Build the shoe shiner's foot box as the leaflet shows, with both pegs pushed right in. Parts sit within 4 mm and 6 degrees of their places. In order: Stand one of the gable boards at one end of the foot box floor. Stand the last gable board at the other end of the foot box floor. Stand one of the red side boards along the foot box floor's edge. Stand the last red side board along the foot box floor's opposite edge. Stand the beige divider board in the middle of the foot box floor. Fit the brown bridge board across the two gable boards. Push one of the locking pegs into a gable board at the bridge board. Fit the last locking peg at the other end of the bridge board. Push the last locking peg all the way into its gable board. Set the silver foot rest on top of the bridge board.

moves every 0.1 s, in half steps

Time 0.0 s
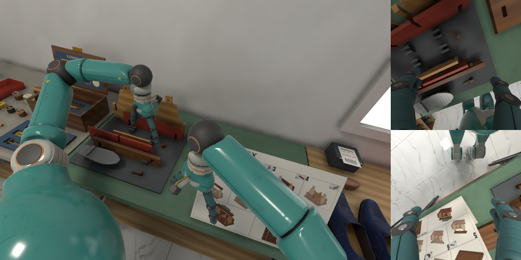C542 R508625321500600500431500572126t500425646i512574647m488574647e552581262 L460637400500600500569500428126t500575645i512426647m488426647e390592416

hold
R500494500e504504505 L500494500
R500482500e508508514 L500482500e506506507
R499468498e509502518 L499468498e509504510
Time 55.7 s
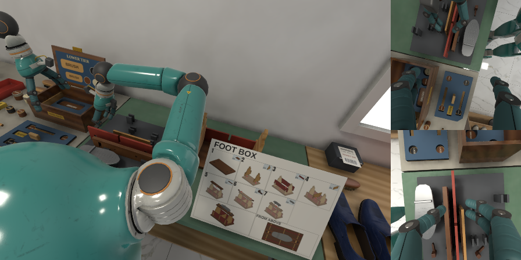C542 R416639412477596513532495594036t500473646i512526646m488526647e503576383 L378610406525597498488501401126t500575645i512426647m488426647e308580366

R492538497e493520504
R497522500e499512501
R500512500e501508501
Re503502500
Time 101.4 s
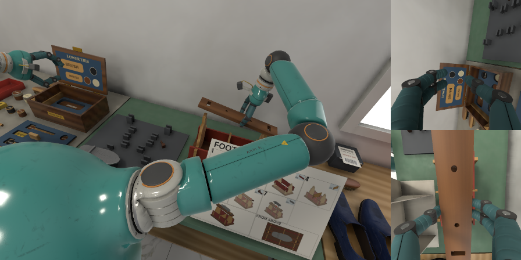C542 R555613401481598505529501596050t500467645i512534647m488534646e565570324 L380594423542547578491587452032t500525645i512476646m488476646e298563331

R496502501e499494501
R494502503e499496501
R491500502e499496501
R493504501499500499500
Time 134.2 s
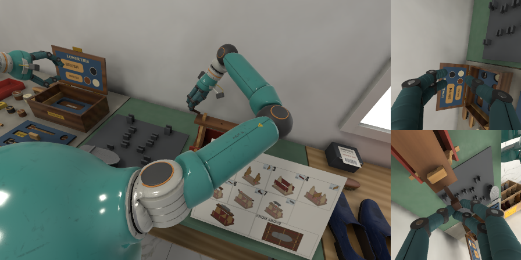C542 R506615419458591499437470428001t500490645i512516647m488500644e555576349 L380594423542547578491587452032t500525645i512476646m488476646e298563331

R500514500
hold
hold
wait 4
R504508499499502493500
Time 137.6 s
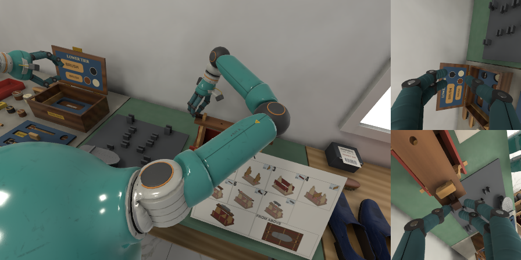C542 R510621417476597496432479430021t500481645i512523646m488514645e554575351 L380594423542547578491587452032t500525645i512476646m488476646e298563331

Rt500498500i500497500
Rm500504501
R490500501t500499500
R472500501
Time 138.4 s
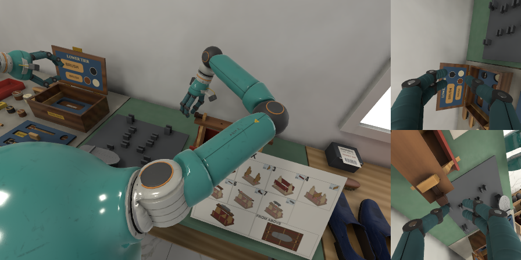C542 R503620415476597496432480430024t500479645i512520646m488519646e553575352 L380594423542547578491587452032t500525645i512476646m488476646e298563331

R498500483
R505500490
R512500495
R516500496
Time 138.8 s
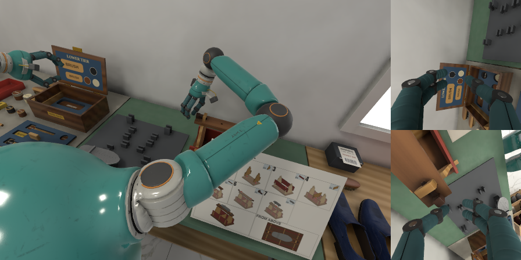C542 R505620413476597496432480430024t500479645i512520646m488519646e554575350 L380594423542547578491587452032t500525645i512476646m488476646e298563331

R517500495
R517500495
R517500495
R517500495e505492490
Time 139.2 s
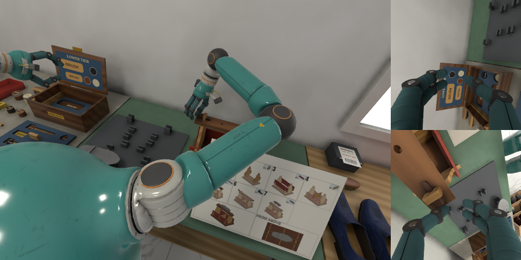C542 R509620412475597495432479430024t500479645i512520646m488519646e556575348 L380594423542547578491587452032t500525645i512476646m488476646e298563331

R513500496
hold
R500500500
R493500501
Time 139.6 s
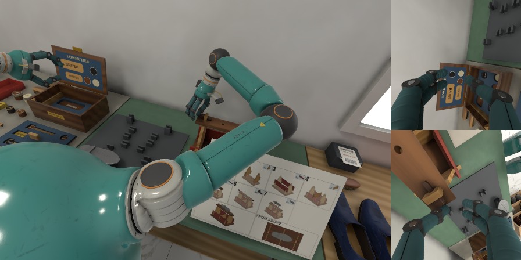C542 R509620411476597495432480430023t500479645i512520646m488519646e556574347 L380594423542547578491587452032t500525645i512476646m488476646e298563331

R488496508
R489490515
R498484521
R506480524
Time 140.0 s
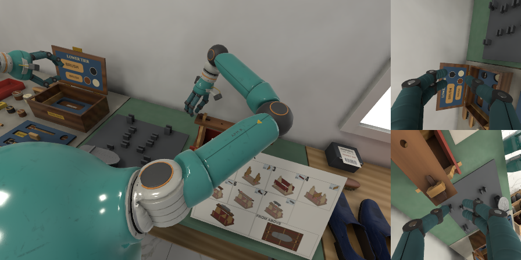C542 R508618415475597495432479430023t500479645i512520646m488519646e554574350 L380594423542547578491587452032t500525645i512476646m488476646e298563331

R509482519
hold
R501498501
hold
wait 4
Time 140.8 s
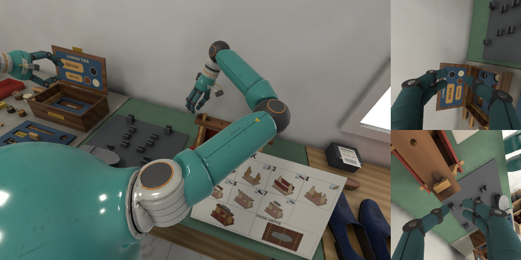C542 R509616417476597496432479430023t500479645i512520646m488519646e553574351 L380594423542547578491587452032t500525645i512476646m488476646e298563331

R494480500t500491500i500509500m500509500
R483464496500498500500t500483500i500517500m500518500
R453474486503494497500t500476500i500524500m500524500
R420498475503488494500t500477500i500524500m500524500
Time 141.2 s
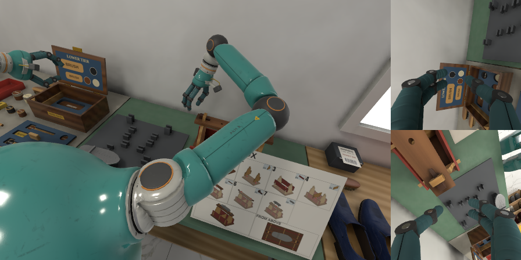C542 R504611415476597496433481428055t500463646i512535647m488535647e552572352 L380594423542547578491587452032t500525645i512476646m488476646e298563331

R405520470502486493500i500516500e481496523
R404532471503486494500e478498526
R405536470503486494500e475500529
R404536469503486494500
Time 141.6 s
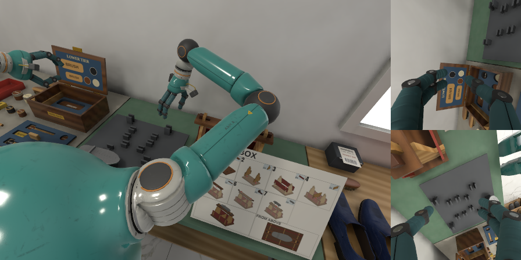C542 R484617409482598496440486421085t500448646i512550647m488551647e547571358 L380593423542547578491587452032t500525645i512476646m488476646e298563331

R402538470503486494500
R402536470503486494500
R404536471503486494500
R405536470503486494500e437504547
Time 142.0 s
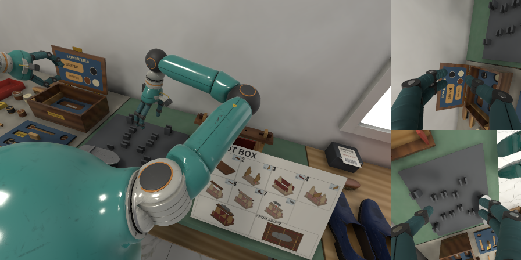C542 R465624403487599497447490416085t500448646i512551647m488551647e536574368 L380594423542547578491587452032t500525645i512476646m488476646e298563331

R405536470503486494500
R405534470503486494500
R402536470503486494500
R404536471503486494500
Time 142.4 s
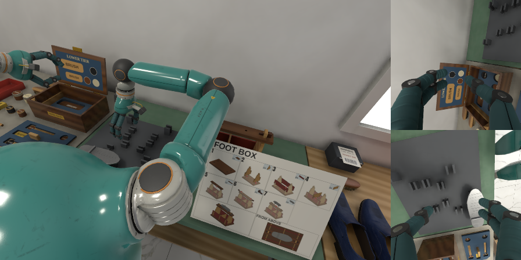C542 R442633395493600498457495410085t500448646i512551647m488551647e519575378 L380594423542547578491587452032t500525645i512476646m488476646e298563331

R404538471503486494500e407508531
R406538472504486496500e405506524
R418542475504488496500
R434546478502492496500
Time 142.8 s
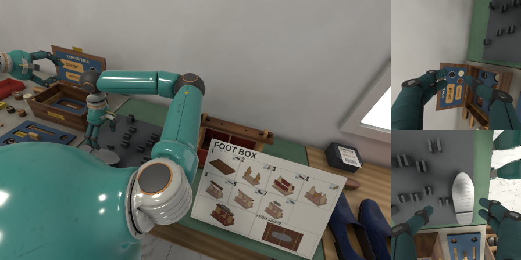C542 R422642389498600500466499406085t500448646i512551647m488551647e498578384 L380594423542547578491587452032t500525645i512476646m488476646e298563331

R457546485501494499500
R478546493
R492538497
R497526500500500500500
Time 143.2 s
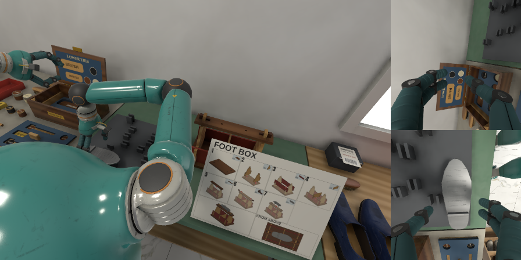C542 R415652387499600501469500405085t500448646i512551647m488551647e491584385 L380594423542547578491587452032t500525645i512476646m488476646e298563331

R500514500
hold
hold
hold
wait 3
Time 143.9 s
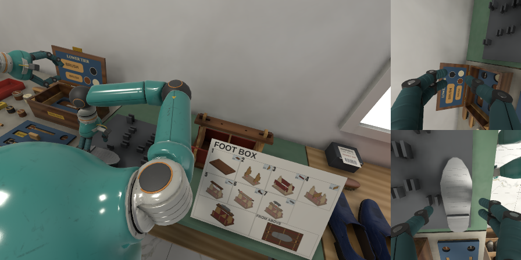C542 R415653387499600501469500405085t500448646i512551647m488551647e491585385 L380594423542547578491587452032t500525645i512476646m488476646e298563331

R500516497500498497500
R499532496502498496500
R499538496502498496500
R501534499
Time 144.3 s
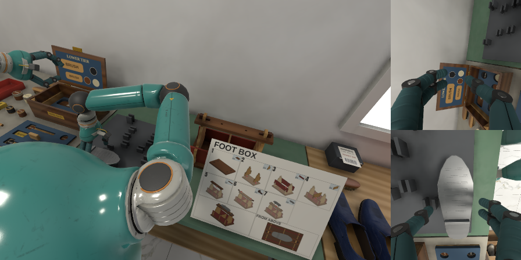C542 R415659386501600502470502405085t500448645i512551647m488551647e489587385 L380594423542547578491587452032t500525645i512476646m488476646e298563331

R501520499
R500506500
hold
Rt500506500i500496500m500496500
Rt500507500i500495500m500495500
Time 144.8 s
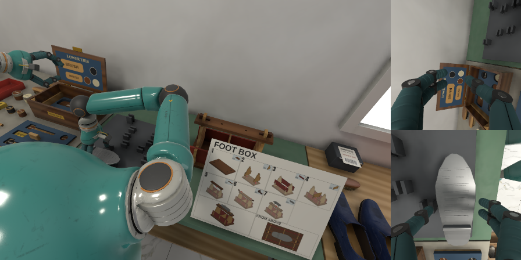C542 R415661386501600502470502405085t500448645i512551647m488551647e489589385 L380594423542547578491587452032t500525645i512476646m488476646e298563331

Rt500505500m500495500
Ri500495500m500495500
Ri500495500m500495500
Rt500501500i500495500m500495500
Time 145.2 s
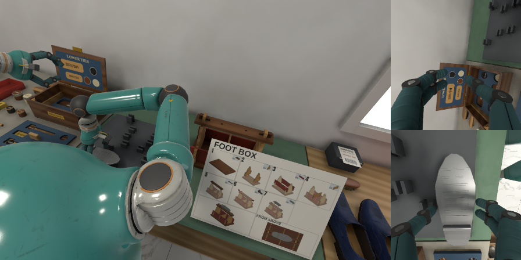C542 R415661386501600502470502405073t500454646i512544647m488544647e489589385 L380594423542547578491587452032t500525645i512476646m488476646e298563331

Rt500502500i500495500m500495500
Rt500504500i500495500m500495500
Rt500505500i500501500m500495500
Rt500505500i500501500m500495500
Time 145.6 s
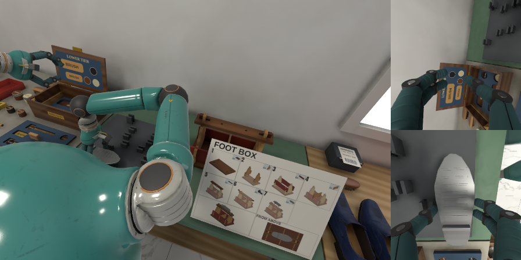C542 R415661386501600502470502405065t500458646i512541647m488539647e489589385 L380594423542547578491587452032t500525645i512476646m488476646e298563331

Rt500501500i500499500m500499500
Rt500512499i500489499m500491499
Rt500524495i500480497m500481496
Rt500533490i500473494m500473493
Rm500474494
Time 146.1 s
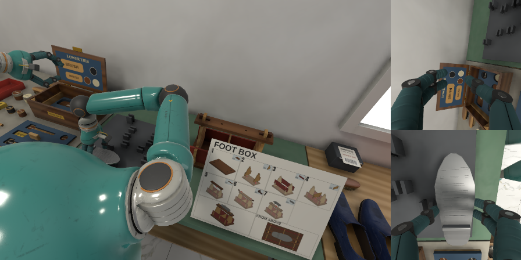C542 R415661386501600502470502405060t500461645i512540646m488537646e489589385 L380594423542547578491587452032t500525645i512476646m488476646e298563331

Rt500534490i500472494m500472493
Rt500533490
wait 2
R500478500e500480500
R503456500
R523438501
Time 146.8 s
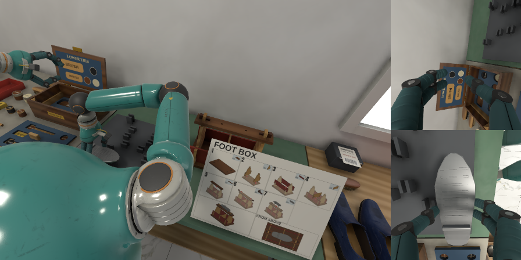C542 R416657386501600502470502405060t500461645i512540646m488537646e489586385 L380594423542547578491587452032t500525645i512476646m488476646e298563331

R550436501
R575444502503500500500
R590454504504500499500
R598464503e592472476
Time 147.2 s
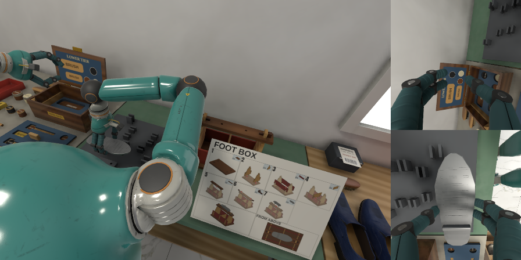C542 R430645387501600504470504405060t500461645i512540646m488537646e505578383 L380594423542547578491587452032t500525645i512476646m488476646e298563331

R599470502501500499500e593472469
R600470503503500497500
R599468505503500497500
R598468503503500497500
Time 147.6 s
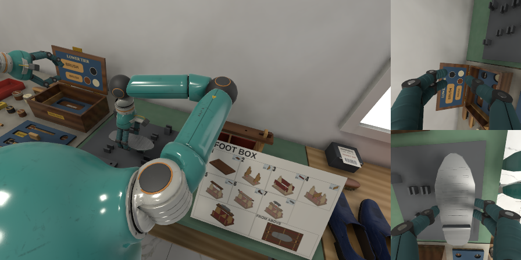C542 R452638388502600506470506405060t500461645i512540646m488537646e526573375 L380594423542547578491587452032t500525645i512476646m488476646e298563331

R598468503503500497500
R598464503504500499500
R596462505504500499500e577480427
R596462505503500497500e569478424
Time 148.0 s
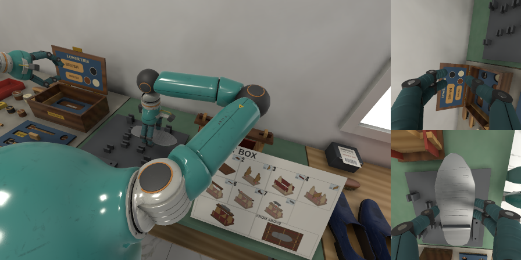C542 R474631389503600509470509405060t500461645i512540646m488537646e544570360 L380594423542547578491587452032t500525645i512476646m488476646e298563331

R596462505504500496500e562482422
R596462505506500497500e556488419
R596460505504500499500e548490419
R596458507503500497500e540490423
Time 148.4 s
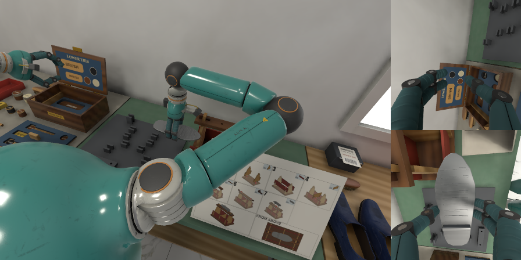C542 R495622390504599513471513405060t500461645i512540646m488537646e557567342 L380594423542547578491587452032t500525645i512476646m488476646e298563331

R594458509504500496500e530490429
R593458510506500497500
R596460513
R596460516504502499500
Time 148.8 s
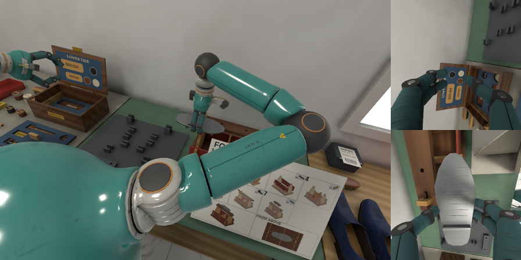C542 R516614393505599515471516406060t500461645i512540646m488537646e563566327 L380594423542547578491587452032t500525645i512476646m488476646e298563331

R595458519506502497500
R592460521504500496500
R588464525504500496500
R584472527506500497500
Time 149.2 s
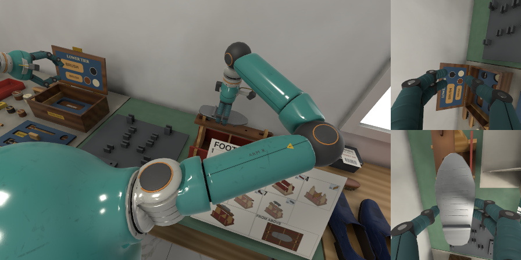C542 R534606397506598518471519406060t500461645i512540646m488537646e564566320 L380594423542547578491587452032t500525645i512476646m488476646e298563331

R575484523506500497500
R552506515
R529526508
R511530503501500499500
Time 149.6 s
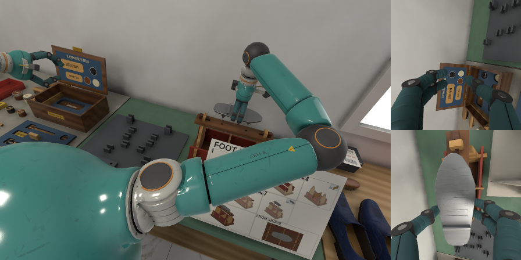C542 R548606401507597521471522407060t500461645i512540646m488537646e565566318 L380594423542547578491587452032t500525645i512476646m488476646e298563331

R503522500
R500512500
hold
hold
